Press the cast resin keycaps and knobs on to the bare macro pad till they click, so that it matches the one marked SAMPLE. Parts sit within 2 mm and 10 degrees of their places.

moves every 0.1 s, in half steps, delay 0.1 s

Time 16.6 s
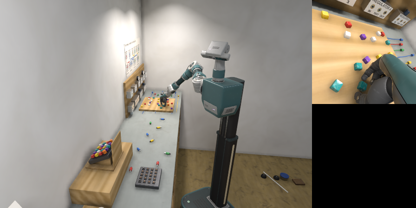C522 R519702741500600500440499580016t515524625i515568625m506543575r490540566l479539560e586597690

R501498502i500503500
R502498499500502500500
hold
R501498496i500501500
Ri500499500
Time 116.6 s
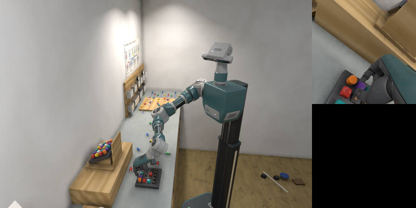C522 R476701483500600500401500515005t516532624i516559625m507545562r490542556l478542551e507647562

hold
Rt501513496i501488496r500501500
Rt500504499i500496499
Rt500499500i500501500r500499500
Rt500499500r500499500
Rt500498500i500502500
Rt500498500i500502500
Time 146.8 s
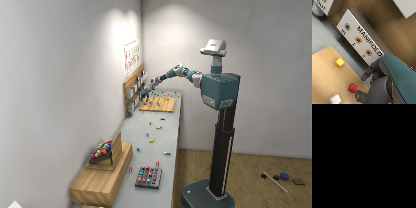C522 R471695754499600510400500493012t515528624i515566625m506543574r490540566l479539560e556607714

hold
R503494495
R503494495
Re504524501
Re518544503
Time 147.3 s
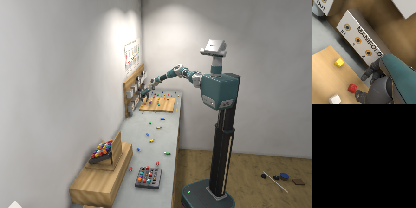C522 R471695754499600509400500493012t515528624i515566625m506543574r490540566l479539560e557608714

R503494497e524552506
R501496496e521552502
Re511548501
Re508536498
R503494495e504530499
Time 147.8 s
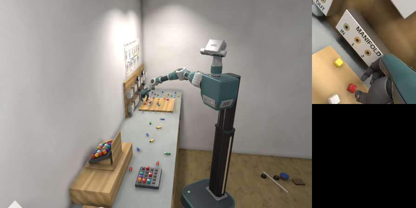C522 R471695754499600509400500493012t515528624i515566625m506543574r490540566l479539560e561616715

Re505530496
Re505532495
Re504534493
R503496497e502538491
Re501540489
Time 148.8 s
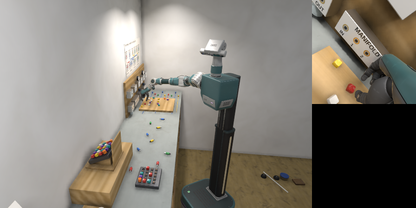C522 R471695754499600508400500493012t515528624i515566625m506543574r490540566l479539560e565633712

R508514498489506499500e479528483
R508528498483508499500
R508530498487506499500
R503518497
R503510497
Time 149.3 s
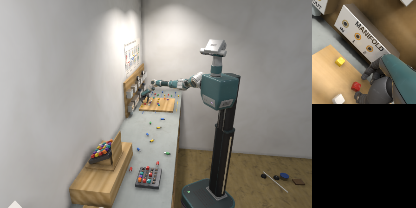C522 R472700754500600500400500497016t515525624i515569625m506543574r490540566l479539560e562640709

R505506496
hold
hold
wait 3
R501498498
hold
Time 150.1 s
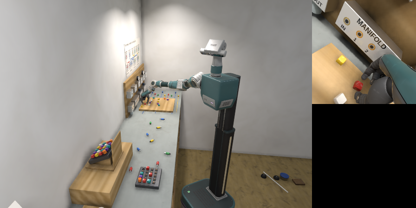C522 R472702754500600500400500497016t515525624i515569625m506543574r490540566l479539560e562641709

hold
hold
R505486496
R503474497
R503468495
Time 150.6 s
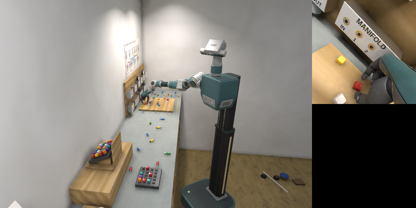C522 R472701754500600500400500497016t515525624i515569625m506543574r490540566l479539560e562640709

R503472495
R503482495
R503490497
hold
hold
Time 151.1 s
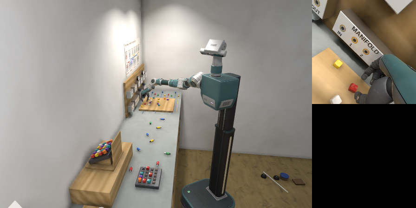C522 R472696754500600500400500497016t515525624i515569625m506543574r490540566l479539560e563638710

hold
R506514490
R506528486
R507530490
R505520495
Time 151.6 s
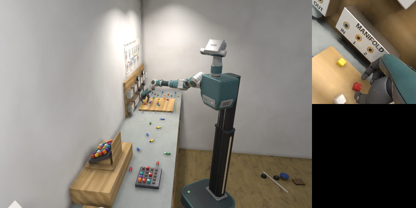C522 R473700753500600500400500497016t515525624i515569625m506543574r490540566l479539560e563640710

R503512497
R503508497
hold
hold
hold
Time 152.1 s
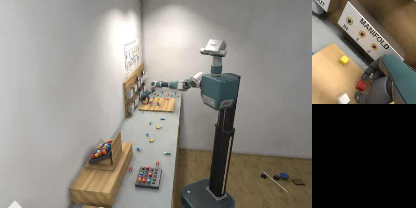C522 R473703753500600500400500497016t515525624i515569625m506543574r490540566l479539560e563641709

Rt500506500i499496500
hold
Ri500495500
Rt500504500i501495500
Rt500504500i501495500
Rt500504500i500495500
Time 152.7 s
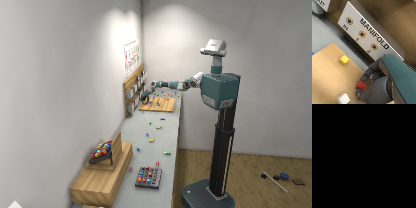C522 R473703753500600500400500497007t515531624i516563626m506543574r490540566l479539560e563641709

Rt500500499i500499500
Rt501506498i501493498r500500499l500500499
Rt501513496i502487495m500500497r500500497l501500497
Rt502517495i503483494
R503494495i502485494m500500497r500500497l501501497
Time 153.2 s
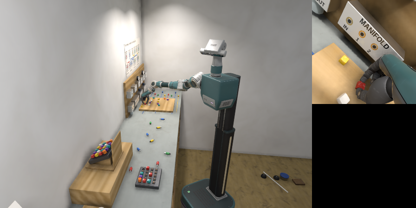C522 R473703753500600500400500497004t515533624i516560625m506543572r490540564l479539558e563641709

R503486495i502485494m500500497r500500497l501500498
R503476495m500500497l500500498
R503466497m500500497r500500497l500500498
R503470497
R503482497t502517494m500500497r500501497l500501498
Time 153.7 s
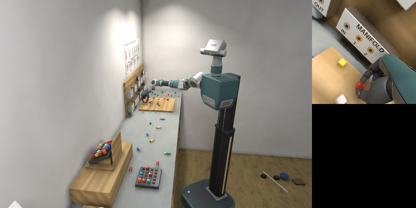C522 R473698753500600500400500497004t515533624i516560625m506544568r490540560l479540554e564640710

hold
Rm500500497r500501498l500501498
hold
R504488491500498500500t501516495m500501498r500501498
R505470480500494500500
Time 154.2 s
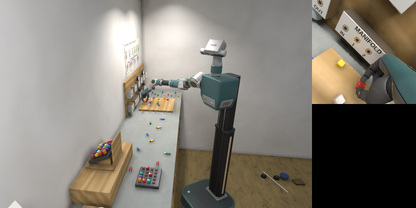C522 R473697753500600500400500497003t515534624i516561625m506544564r490541557l478541552e565639710

R506460455500490500500
R512456422500486500500r499502499l500501499
R515462398500484500500
R516472387499482498500
R513484382498482499500e532512497
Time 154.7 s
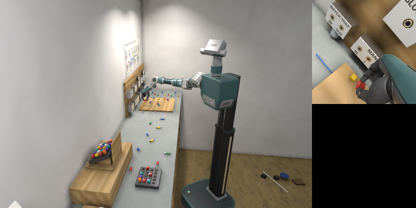C522 R475687736500600501401500486004t515534624i516561625m506545563r490543555l478542551e574639712

R512492380498482501500e526516495
R514498380500482500500e522514496
R515500382499482498500e516508498
R515500382498482499500e508506498
R515502382498482501500e503504497
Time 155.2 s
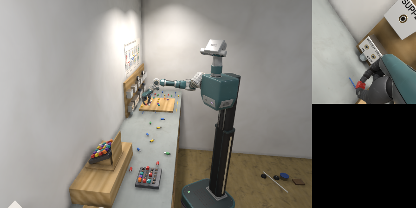C522 R478686705500600501404500470004t515534624i516561625m506545563r489543555l478542551e581642711

R515500382498482501500e498502499
R515500382500482500500e488498501
R513498382500482500500e480496502
R513500382498482501500e473494501
R513498382498482501500e467492501
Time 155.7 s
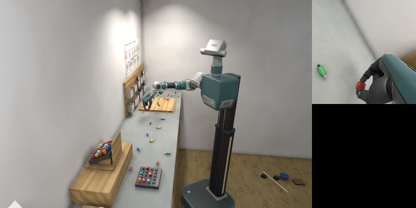C522 R481686675500600501411500455004t515533624i516561625m506545563r489543555l478542551e580642711

R515498382500482500500e454472507
R515498382500482500500e438436515
R515500382498482501500e417400517
R513502384498482501500e395378504
R515502382498482499500e382378485
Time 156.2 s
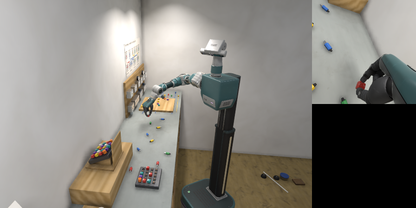C522 R484686644499600501419500441004t515533624i516560625m506545563r489543555l478542551e566629714

R514500380499482498500
R514500380500482500500
R517500381498482501500e393452434
R519500381498482501500e409488434
R519500383498484501500e419510431
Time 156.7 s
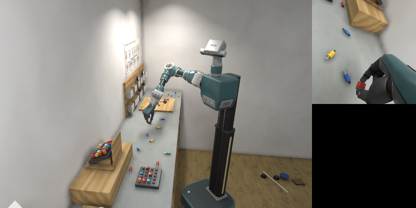C522 R487686613500600501430501429004t515533624i516560625m506545563r489543555l478542551e534603702

R515498382498484501500
R515498382498482501500e428512418
R515498382498482501500e432508413
R516500386500482500500e440504405
R515498384500482500500e444500397
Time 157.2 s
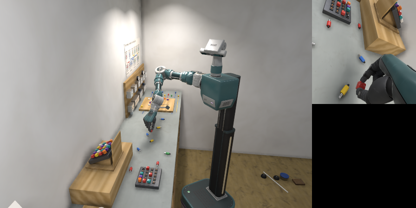C522 R490686582500600500442500419004t515533624i516560625m506545563r489543555l478542551e513606681

R516500386500482500500e453500399
R515496384498482501500t503517494i503485495e461496397
R515500384499482502500e469498395
R515500384499482502500e477502388
R515498384500484500500
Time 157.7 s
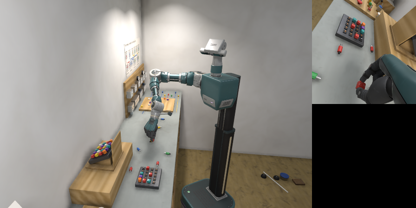C522 R494686552500600501456501410004t515534624i517561625m506545563r489543555l478542551e501605652

R515498384500484500500
R515500384498482501500
R516504386498482501500e507508390
R516508386498482501500
R516514386501482502500
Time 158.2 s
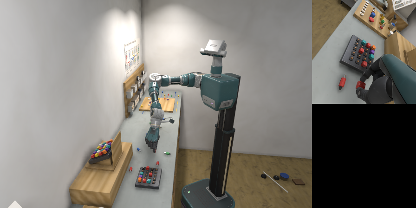C522 R497687521501600501471501404004t515534624i517561625m506545563r489543555l478542551e499606623

R515526396501484502500
R511530414498486501500
R507530442498490501500
R505526472498494501500e515528465
R502518491499496502500
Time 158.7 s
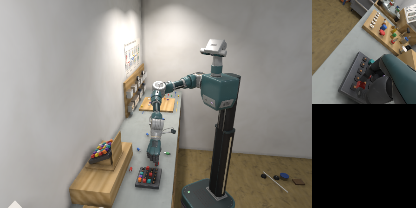C522 R499693499501600501483501401004t515534624i517561625m506545563r489543555l478542551e506614600

R501508498
hold
R502500501
hold
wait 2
R503500503
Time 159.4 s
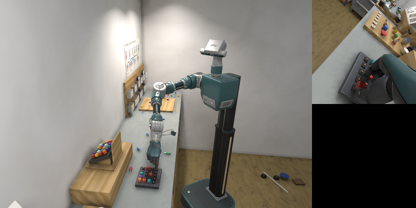C522 R499695498500600500484500401004t515534624i517561625m506545563r489543555l478542551e506616599

hold
R503500503
hold
Rt503516495
hold
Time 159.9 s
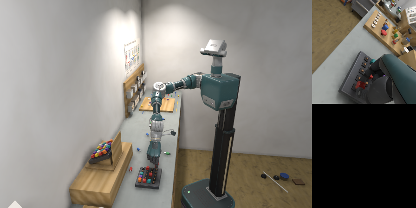C522 R499695499500600500484500401004t515534624i517561625m506545563r489543555l478542551e506616599

R502508499500506500500
R501518498500512500500
R503520497500512500500
R503514497
R502510499
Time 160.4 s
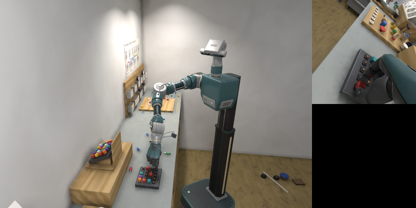C522 R499699499500600500478500403004t516534624i517561625m506545563r489543555l478542551e507617598

R502508501
R502508501
R502512501
R502512499
R502508499
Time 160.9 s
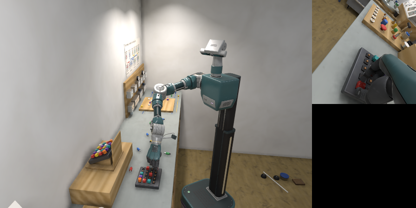C522 R499701499500600500478500403004t516534624i517561625m506545563r489543555l478542551e507618597

R502504499
R502498499
R502496499
hold
hold
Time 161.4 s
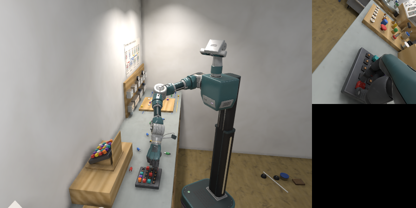C522 R499700499500600500478500403004t516533624i517561625m506545563r489543555l478542551e507619598

Rt501511497i500490497
Rt500503499i500498499
Rt500499500i500501500
Rt500499500i501502500
Rt500499500i500502500
Rt500498500i500502500
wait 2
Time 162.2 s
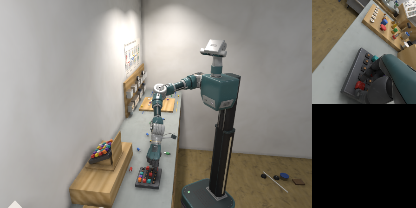C522 R499700499500600500478500403009t516530625i517564625m506545563r489543555l478542551e507618598

R504496501t500498500m500499504r500498504l500498503
R504486501t499499500i499501500m500500506l500499503e499492496
R502474506t499499500m500500506r500498507l501498506e495478505
R498460523i499501500m500498504r500500504l501500503
R494452547501498504500m500499504r500500504l500500503
R490454577502498506500m500499503l500500502
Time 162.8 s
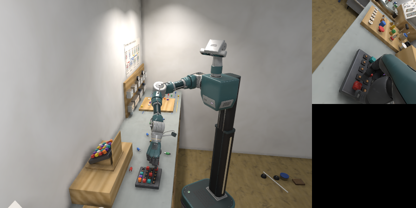C522 R499695500500600500478500403011t515528625i516565625m506544570r490541562l478540556e506614600

R488462599502498506500r500500502
R485474610502498506500m500501502r500500502e476462600
R484484613502498506500l501500501e483470602
R484494614502500506500r500499501e490478605
R485500612502500506500e496488605
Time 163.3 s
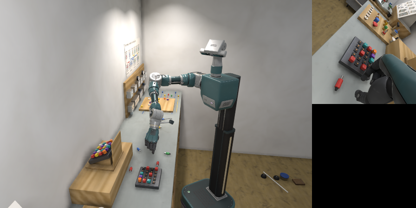C522 R494687525494600501479499402011t515528625i516566625m506543573r490541565l478540558e499604623

R485500612504498505500l500499501e503488601
R485500612504498505500e509488601
R484500613502498506500e516488603
R484500613502498506500e523488599
R485500612504498505500e531492604
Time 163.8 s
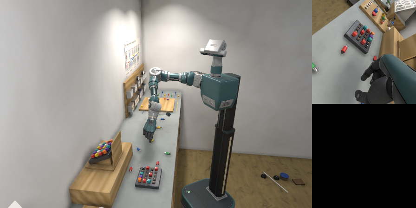C522 R489686555488599501480499402011t515528625i516566625m506543574r490540566l478539560e501601651

R485500610502498506500e540510607
R485500610502498506500e549522611
R484502613504498505500e556518603
R483498611502500506500e565520600
R485500610502500506500
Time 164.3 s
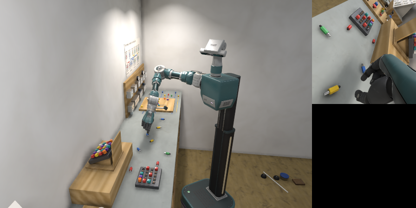C522 R484686585483598502482499402011t515528625i516566625m506543574r490540566l478539560e512603680

R485502612502498506500
R483498611502498508500
R483498611502498508500
R483500611504498505500
R483500611504498505500
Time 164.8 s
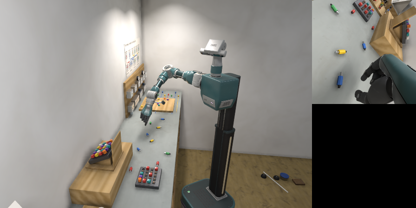C522 R479686615477597503483499402011t515528625i516566625m506544574r490540566l478539560e532607701

R483498611502498506500
R483498611502498508500
R483500611502498508500
R483500611502498506500
R481498611502498506500
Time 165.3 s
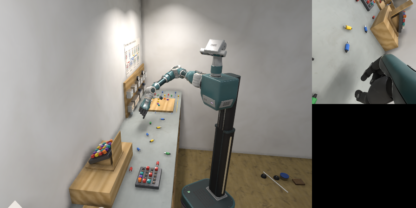C522 R474686645471596504484499401011t515528625i516566625m506544574r490540566l478539560e550610712

R481498611502498508500
R483500611502498508500
R484500613502498508500e522512506
R484500613504498505500e518514503
R483500611504498505500
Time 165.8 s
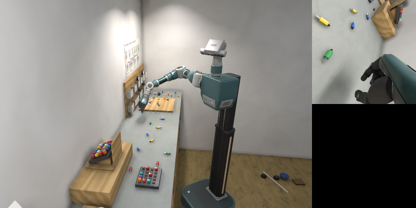C522 R469686675465594504485499401011t515528625i516566625m506544574r490540566l478539560e560612715

R483504611502498506500
R483510611502498508500
R483514604502500508500
R485520589502500506500
R490522567
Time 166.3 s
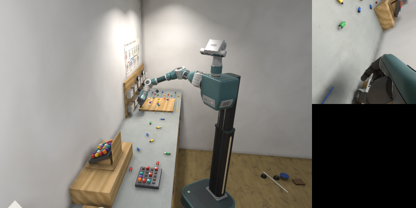C522 R464689704460592505487499401011t515528625i516566625m506544574r490540566l478539560e558614714

R494520539503500503500
R500514516
R504506505
hold
hold
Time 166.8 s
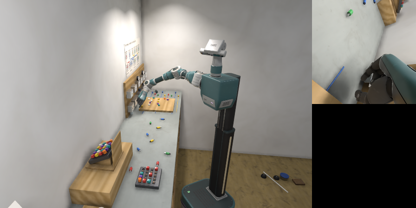C522 R462693715458591506487500401011t515528625i516566625m506544574r490540566l478539560e551612712

hold
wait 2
R507494494
R508494492
hold
hold
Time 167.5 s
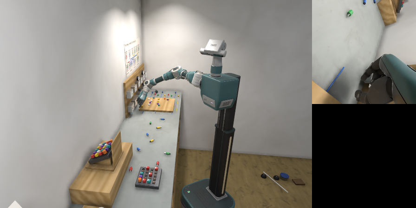C522 R462693714458591506487500401011t515528625i516566625m506544574r490540566l478539560e551612712

hold
R503496497 B499498500
B494491500
B488481500
B482472500
B478467500
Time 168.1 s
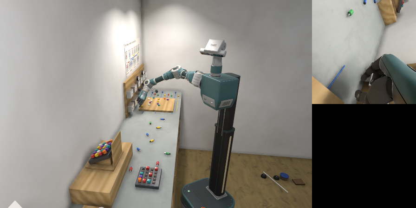C522 R463693717458591506487501401011t515528625i516566625m506544574r490540566l478539560e552612716

B478467500
B481471500
B487480500
B494491500
hold
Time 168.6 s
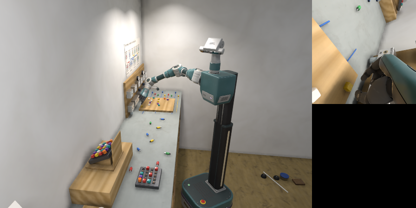C522 R466693737458591506487500401011t515528625i516566625m506544574r490540566l478539560e555612734

hold
hold
hold
hold
hold
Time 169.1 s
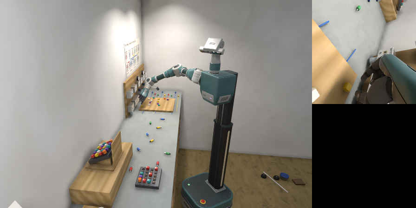C522 R466693736458591506487500401011t515528625i516566625m506544574r490540566l478539560e555612734

hold
hold
R506514498500500492500t500497500i500503500
R506518498
R503510497501500496500t500497500
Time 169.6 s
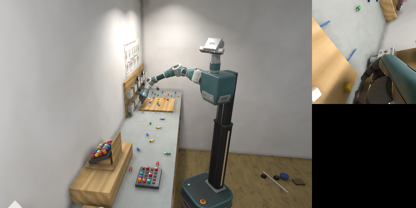C522 R466694737460592506487500401012t515528625i516566625m506544574r490540566l478539560e553612734

Ri499501500
hold
R506494498
hold
R503496495
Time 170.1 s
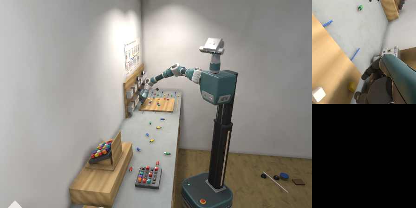C522 R466696737462592506487501401016t515525625i515569625m506544574r490540566l478539560e551611733

R501496487500498500500 B500500497
R497496480 B500499494
R496494478500498500500 B500499492
R500496485500498500500 B499499494
hold
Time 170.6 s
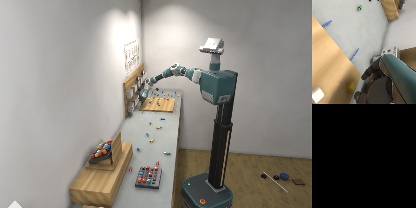C522 R466696736462592506487501401016t515525625i515569625m506544574r490540566l478539560e551611733

R505496496
hold
hold
hold
hold
